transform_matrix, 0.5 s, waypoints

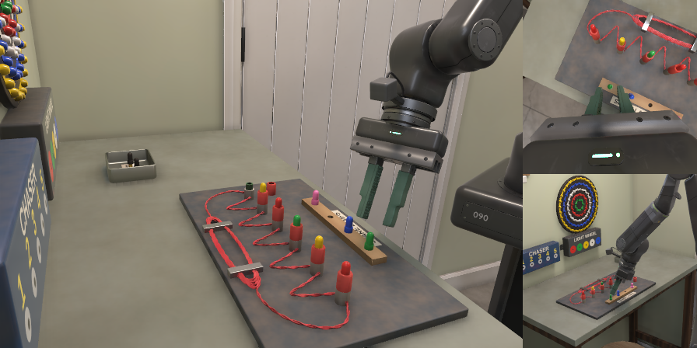R 505 -106 70, 42 5 -90, 12 -99 0, 26. Base. Camera 983 146 318, -66 -66 -36, -71 70 3
matrix: 0.898 0.120 0.423 0.505 0.108 -0.993 0.053 -0.106 0.427 -0.001 -0.904 0.070; gripper: 0.026
base: 0.000 0.000 0.000

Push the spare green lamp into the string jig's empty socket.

matrix: 0.897 0.118 0.426 0.518 0.106 -0.993 0.052 -0.105 0.429 -0.001 -0.903 0.037; gripper: 0.027
base: -0.001 0.000 0.000
